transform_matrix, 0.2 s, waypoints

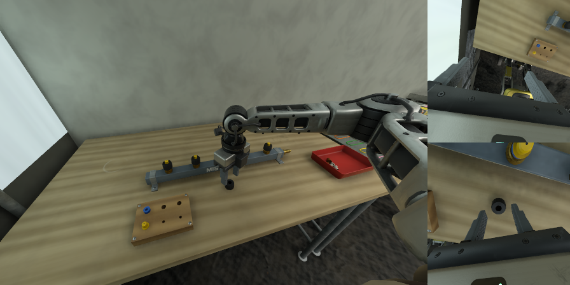R 415 -196 51, 0 0 -100, 38 -92 0, 48. L 380 299 374, 0 0 -100, 0 -100 0, 110. Base. Head -20 35. Camera 123 -30 417, 77 -28 -57, -34 -94 0
right matrix: 0.924 0.383 0.000 0.415 0.383 -0.924 0.001 -0.196 0.001 -0.001 -1.000 0.051; gripper: 0.048
left matrix: 1.000 0.001 0.001 0.380 0.001 -1.000 -0.001 0.299 0.001 0.001 -1.000 0.374; gripper: 0.110
base: 0.000 0.000 0.000
head: -0.352 0.602

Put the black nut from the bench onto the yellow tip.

right matrix: 0.915 0.403 0.004 0.413 0.403 -0.915 0.001 -0.196 0.004 0.001 -1.000 0.044
left matrix: 1.000 0.002 0.001 0.380 0.002 -1.000 0.000 0.300 0.001 0.000 -1.000 0.373
